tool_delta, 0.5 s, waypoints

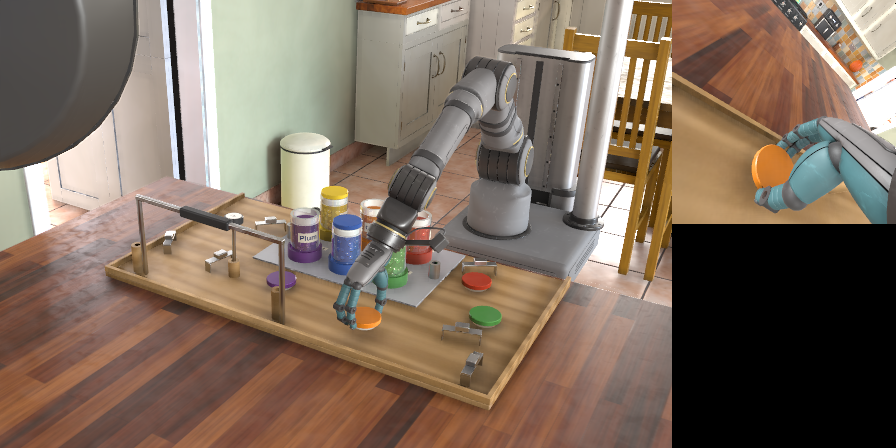R 55 656 1071, 0 100 0, -77 0 -63, 46, tips 13 9 105, 20 68 105, 5 68 105. Base. Camera 705, 1 42 91, 100 -2 0

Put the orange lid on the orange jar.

R398472422500500500485t501518497i499490499m500491498 B500500500
